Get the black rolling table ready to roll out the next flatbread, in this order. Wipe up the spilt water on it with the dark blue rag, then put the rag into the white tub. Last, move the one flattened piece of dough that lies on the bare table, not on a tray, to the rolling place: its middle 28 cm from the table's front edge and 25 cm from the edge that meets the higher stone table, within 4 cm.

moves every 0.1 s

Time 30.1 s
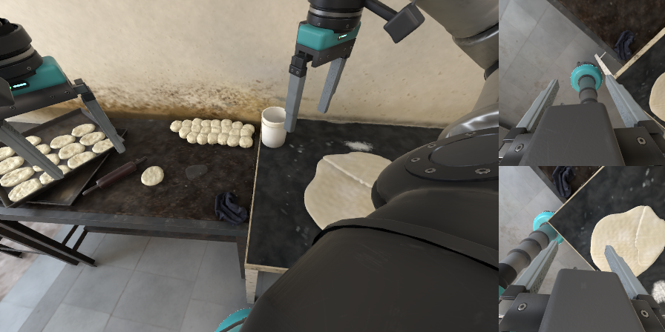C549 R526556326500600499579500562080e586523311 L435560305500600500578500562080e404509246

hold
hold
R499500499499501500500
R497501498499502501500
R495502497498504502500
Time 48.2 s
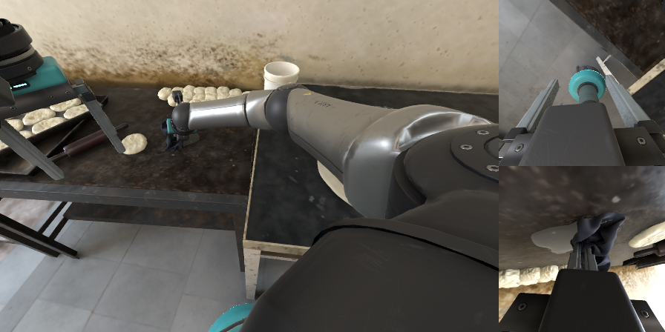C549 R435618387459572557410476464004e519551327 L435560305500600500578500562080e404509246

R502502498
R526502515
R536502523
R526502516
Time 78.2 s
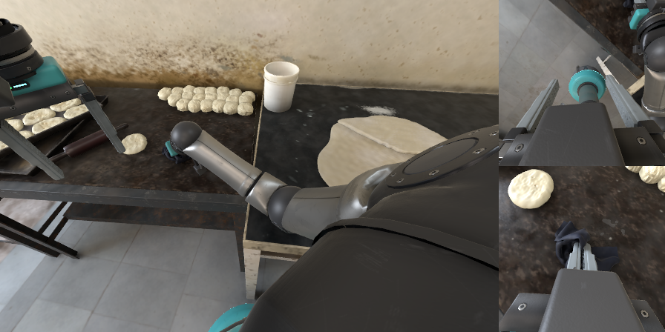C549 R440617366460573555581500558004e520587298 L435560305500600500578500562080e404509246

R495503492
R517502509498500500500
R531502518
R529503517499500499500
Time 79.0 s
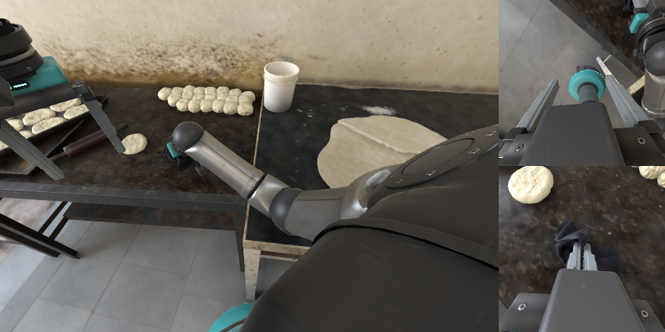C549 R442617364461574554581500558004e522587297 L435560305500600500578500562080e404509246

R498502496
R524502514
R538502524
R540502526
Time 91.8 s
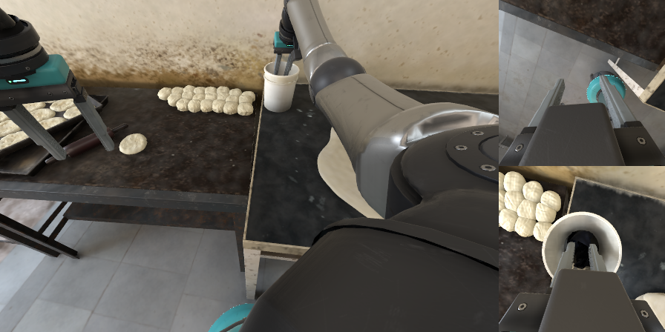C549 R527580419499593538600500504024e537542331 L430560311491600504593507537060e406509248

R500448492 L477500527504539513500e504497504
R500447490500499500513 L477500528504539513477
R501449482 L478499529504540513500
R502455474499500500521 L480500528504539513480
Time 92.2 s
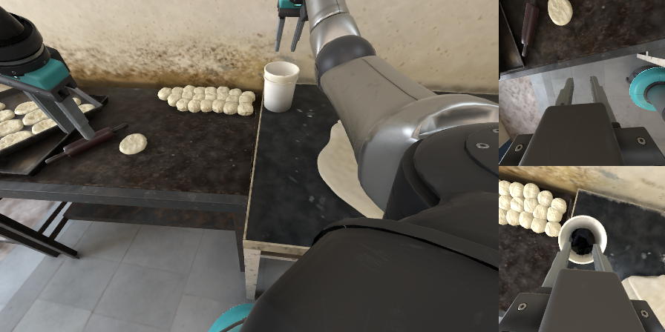C549 R527554412498593538600500505041e538534333 L419560324478595521593527473023e407509250

R502462472 L482500525504534512500
R501466474500500500500e520491499 L484499521504530510500
R500468475500499500513e538480496 L485499520503529510487
R501467471e544470493 L485499522503530511500e497502496
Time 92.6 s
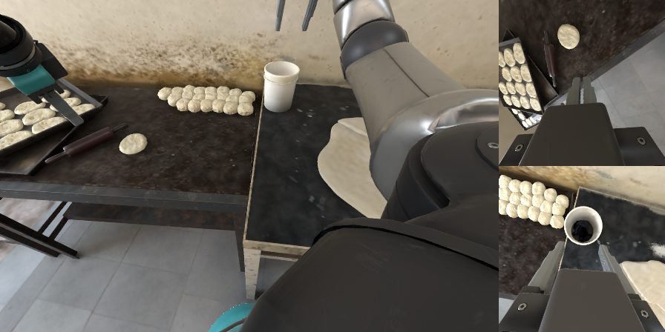C549 R528539401499592539600499504062e547530332 L412560334477590536566542437000e406511248

R501467468499500501517e540465490 L485500524503532512500e497503497
R501466468e533464488 L483499524503533516500e498504499
R501467469498500501509e526464487 L481500525502532520500e501504501
R501472474e517469488 L480500526501531523500
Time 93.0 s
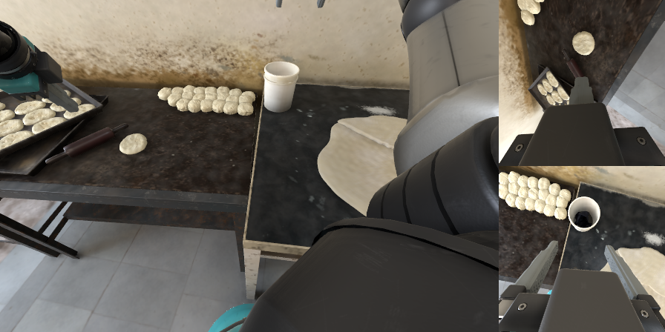C549 R528524388499592538600499504080e562515327 L404560345476583550517555418000e405513249

R501479481e512477490 L480500527501532525500
R501488489e508487493 L480501528502532526500
L480502528501532527500
R499500499 L480504527500530529500
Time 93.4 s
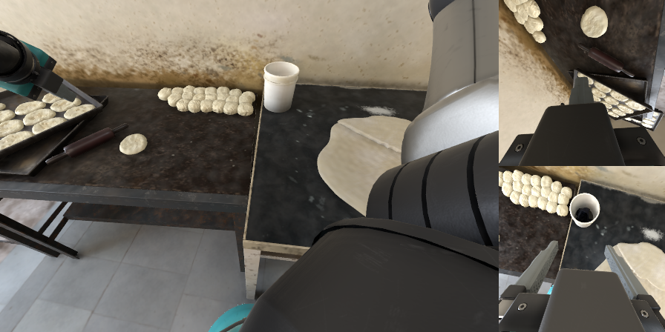C549 R529520384499593538600500504080e565508324 L396561357472572563457550425000e407516251

L480505527500528531500
L479507527500527532500
L480508528500527532500
L483508525500524529500
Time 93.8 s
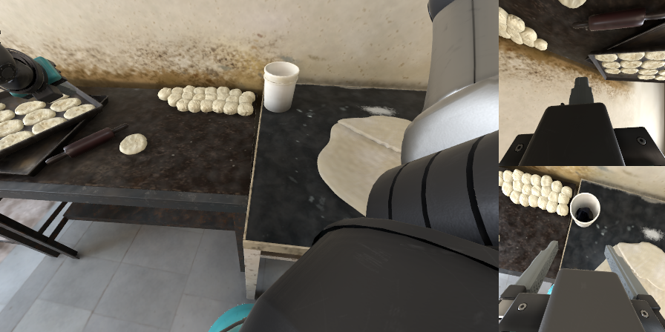C549 R528520383499593537600500504080e565508324 L387564368470559575414518452000e411521256

L486506520501519523500
L491503512501512515500
L496501505500505507500
hold
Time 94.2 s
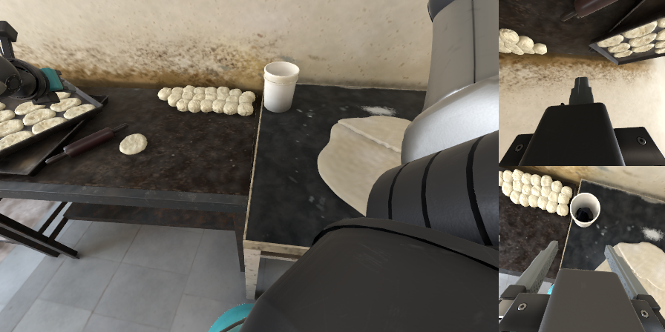C549 R528520383499593537600500504080e565508324 L384566373471553580406501465000e414525259

hold
hold
R500502500 L501502500
R500507500e500507500 L501507500e500505500
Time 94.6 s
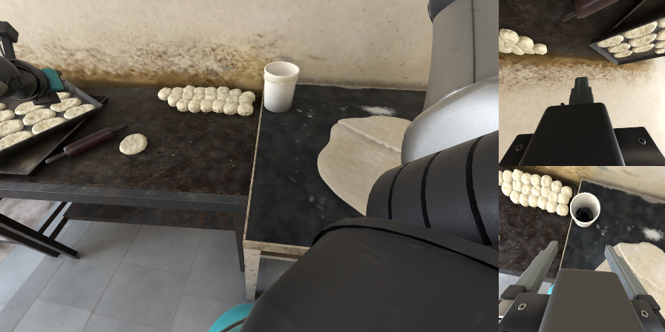C549 R528520384499593537600500504080e565508324 L384566373471553580406501465000e414525259

R500513500e499514500 L500514500e500513500
R500519500e499520500 L500520500e500519500
R500524500e501523500 L500523500e500523500
R500527500e503524499 L500526500e500524500
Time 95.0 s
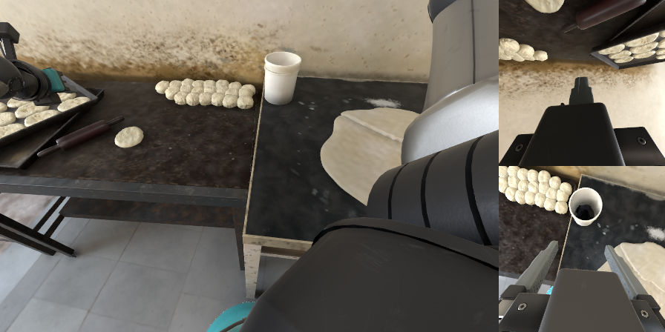C549 R528521383499593537600500504080e565508324 L384567373471553580406501465000e414524259

R501525500e502523499 L499526500e500524500
R500521500e500522500 L500522501e500522500
R500520500e499521500 L500520500e500520500
R500522500e500522500 L500521500e500521500
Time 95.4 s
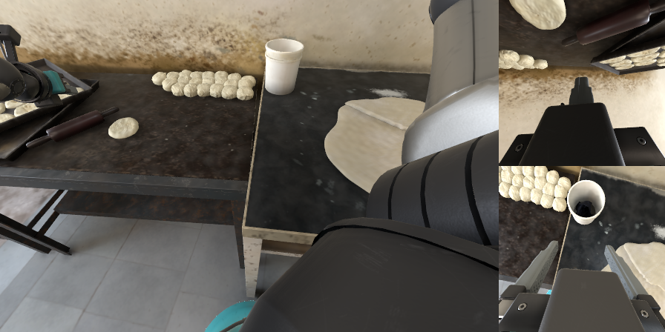C549 R529521384499593537600500504080e566508324 L384567373471553580406501465000e414524260

R500522500e500522500 L500522500e500522500
R500521500e500521500 L500522500e500522500
R500521500e500521500 L500521500e500521500
R500520500e500521500 L500520500e499521500
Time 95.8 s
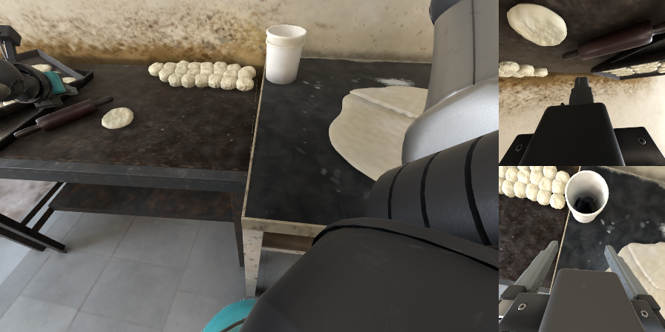C549 R529521384499593537600500504080e566508324 L384567373471553580406501465000e414525260

R500520500e500520500 L500520500e500520500
R500520500e500519500 L500520500e500520500
R500516500e498518500 L500516500e499518499
R500510500e496513501 L500510500e499513499
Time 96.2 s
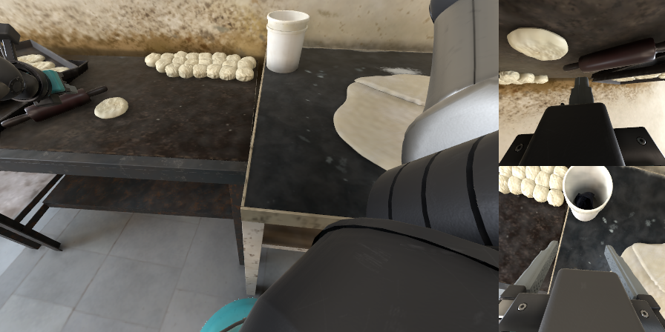C549 R529520384499593537600500504080e566508324 L384566373471553580406501465000e414524259

hold
hold
hold
hold
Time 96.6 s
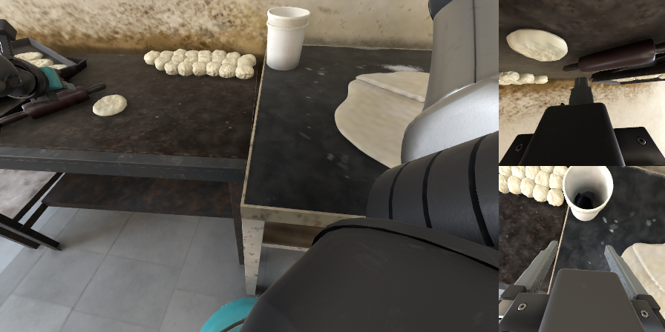C549 R529519384499593537600500504080e565508324 L384565373471553580406501465000e414525259

hold
L499510502502501500500
L497519504503503501500
L496524505503503501500
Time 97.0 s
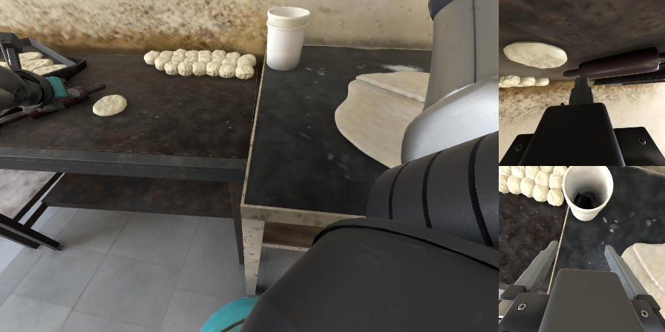C549 R529519383499593537600500504080e565508324 L383571374473551582405502468000e415528260

L496522504503502501500
R500500500 L498521503
L500517502
L507512503501500500500
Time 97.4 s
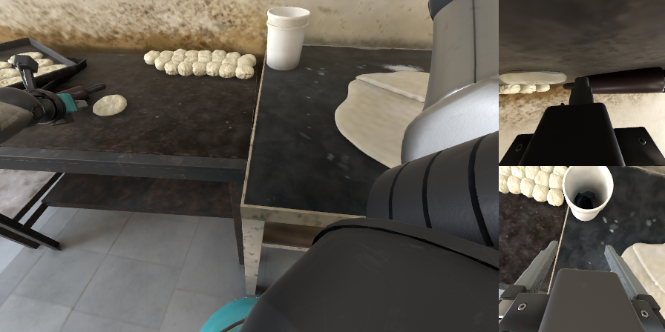C549 R529519384499593537600500504080e565508324 L382579375473549583405502469000e418535262

L514507505501501500500
L521503507500503500500
L525501509500504500500
L528500510500505500500
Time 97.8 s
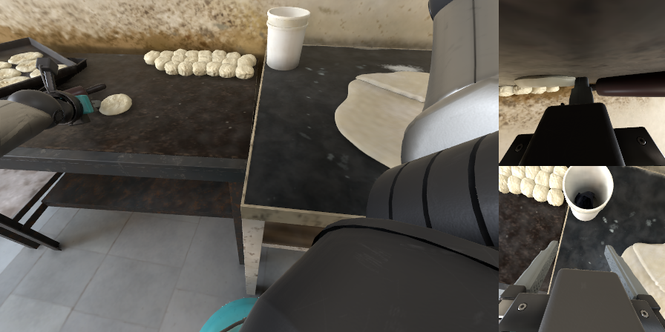C549 R529519384499593537600500504080e565508324 L390580378476548584404502472000e420536263

L530500510500506500500
L529500509500506500500
L528500509500506500500
L526500508500506500500
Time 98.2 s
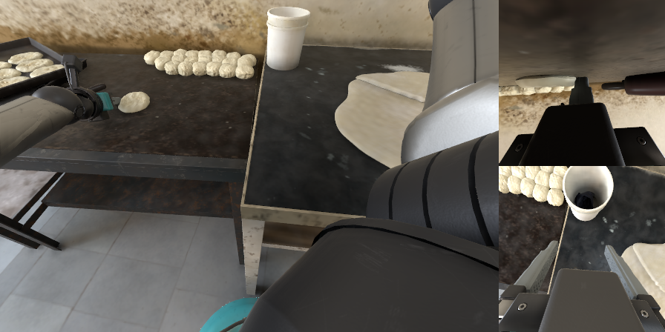C549 R529519384499593537600500504080e565508324 L404580382485548586402502482000e423536265

L521500505500505500500
L512501502500503500500
hold
hold
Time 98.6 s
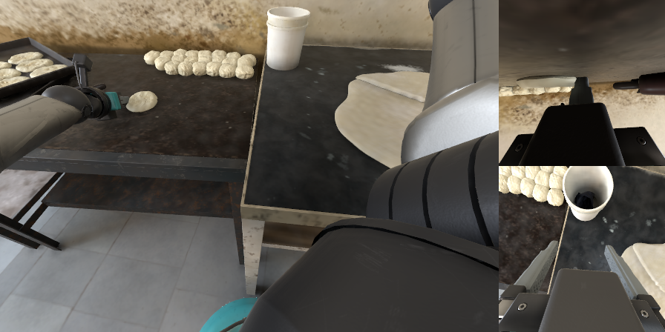C549 R529519384499593537600500504080e565508324 L409580383488548587401502485000e424536266

L500500500
L502500501
L510499503500502498500
L519499505501505496500
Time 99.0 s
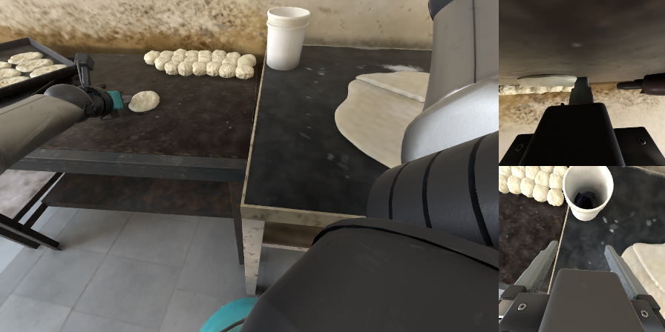C549 R529519384499593537600500504080e565508324 L412580384491548587401504488000e425536266

L526500506501506496500
L529500506501506497500
L531500505501506498500e505497502
L530500503500505499500e504495504
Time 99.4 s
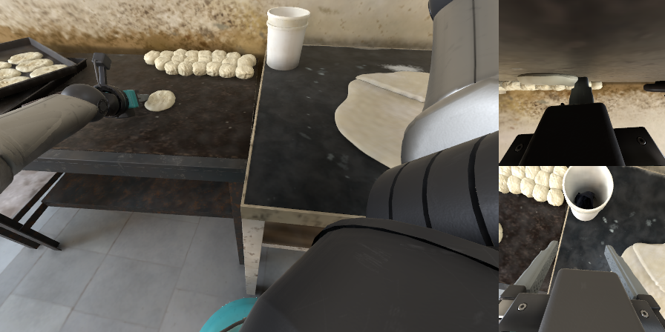C549 R529519384499593537600500504080e565508324 L424580387501547588400508496000e427537268

L526500501500504500500
L521500500500504500500
L511500500
hold
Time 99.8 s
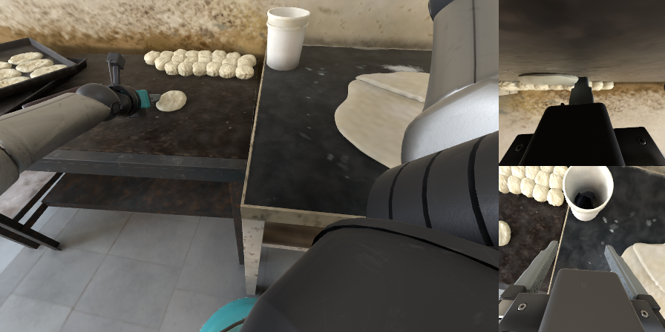C549 R529520384499593537600500504080e565508324 L431580387504547588400508501000e428536268

L501500500
hold
L499499500
L494495499
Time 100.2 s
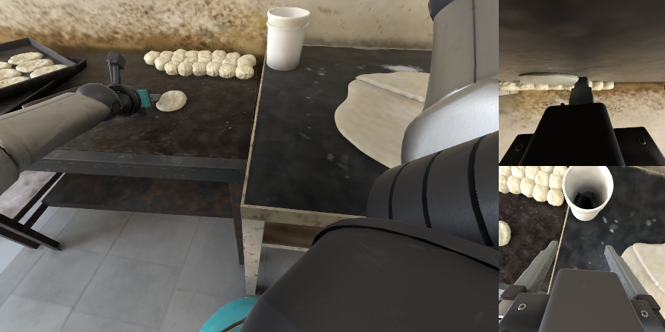C549 R529520384499593537600500504080e565508324 L431580387504547588400508501000e428536268

L489490498
L489480495
L492471491500500500534
L495464486
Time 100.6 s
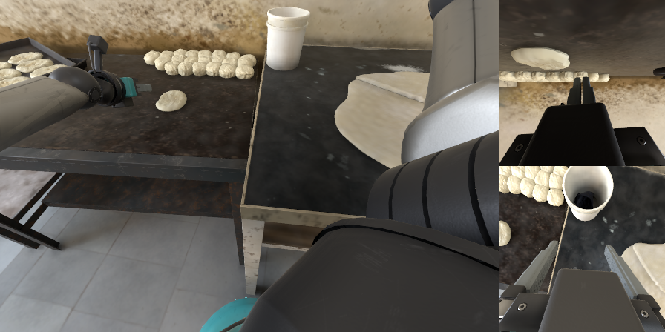C549 R529520384499593537600500504080e565508324 L427570384504547588400508501007e422531266

L498461483499500500540
L500463482499500500540
L502468484500500500540
L502477488500501500540
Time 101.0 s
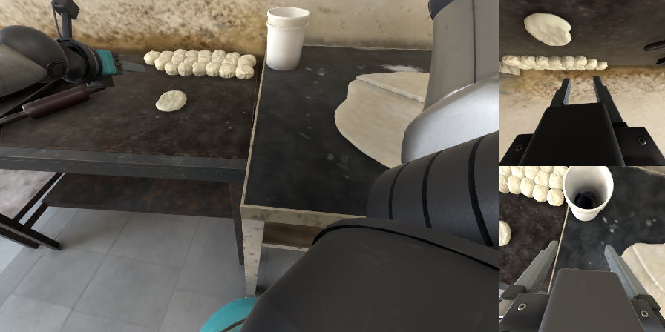C549 R529520384499593537600500504080e565508324 L427555378504547588400507500038e413520259

L501484492500501500540
L500492496500500500533
hold
hold
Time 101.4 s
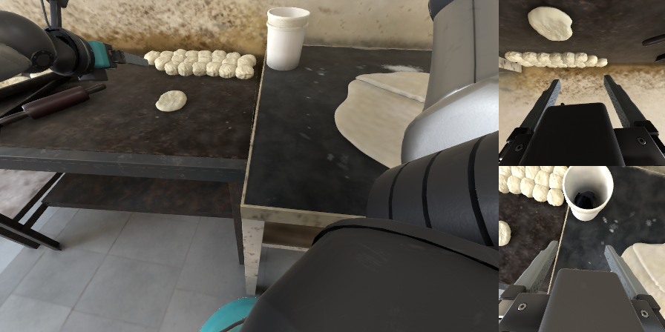C549 R529520384499593537600500504080e565508324 L427551375504547588400507501074e412518257

hold
hold
hold
hold
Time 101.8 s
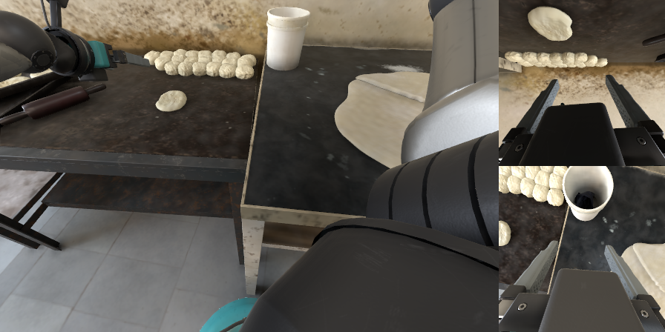C549 R529520384499593537600500504080e565508324 L427551375504547588400507501080e412518257

hold
hold
hold
hold
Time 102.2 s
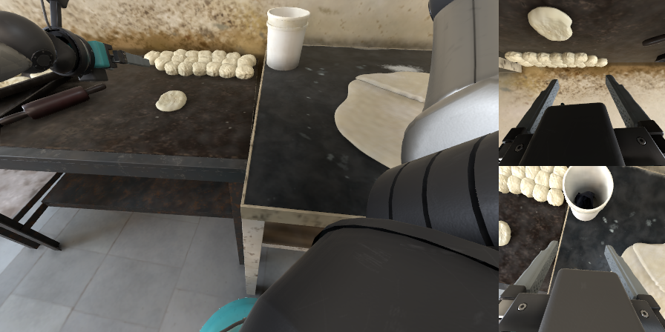C549 R529520384499593537600500504080e565508324 L427551375504547588400507501080e412518257

hold
hold
hold
hold
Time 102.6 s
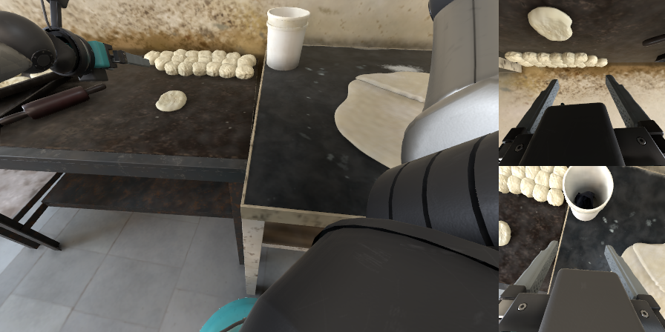C549 R529520384499593537600500504080e565508324 L427551375504547588400507501080e412518257

done
